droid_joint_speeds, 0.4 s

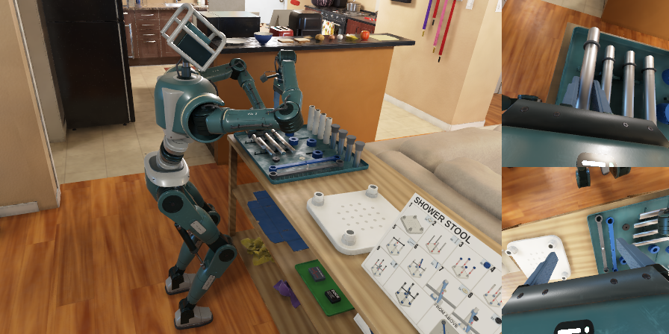R joints 104 44 -68 110 -69 115 -107, 377 -178 357, 0 0 -100, 0 100 0, 110. L joints 99 18 -128 101 84 -96 -9, 413 218 72, 1 68 -73, 100 -1 0, 24. Torso joints 374. Base. Camera -294 -1526 909, 33 81 -48, 93 -35 4

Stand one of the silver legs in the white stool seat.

[0.01, 0.00, 0.00, -0.01, 0.01, 0.01, 0.00, 0.00, 0.21, 0.31, 0.37, 0.06, 0.21, 0.23, -0.17, 1.00, -0.004, 0.000, 0.000, 0.000]
